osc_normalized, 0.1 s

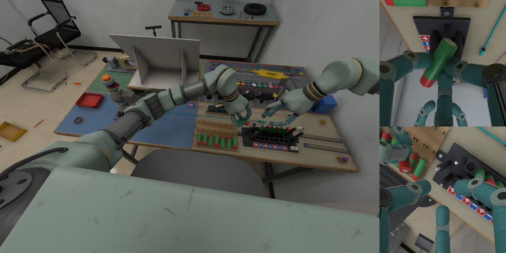R 451 -284 171, 0 36 -93, 1 -93 -36, 32, tips 0 -24 146, 20 12 146, -21 12 147. L 452 -188 127, -10 -57 -82, 85 38 -37, 10, tips 0 11 144, 20 -11 146, -6 0 144. Base. Camera 94 8 615, 51 8 -86, 14 -99 0

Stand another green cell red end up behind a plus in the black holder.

[-0.036, 0.052, 0.073, 0.149, 0.001, -0.001, 0.54, 0.000, 0.000, 0.000, 0.000, 0.000, 0.000, 0.000, 0.000, 0.000, -0.019, 0.002, 0.057, -0.057, 0.087, 0.163, 1.00, 0.000, 0.000, 0.000, 0.000, 0.000, 0.000, 0.000, 0.000, 0.000, 0.000, 0.000, 0.000]
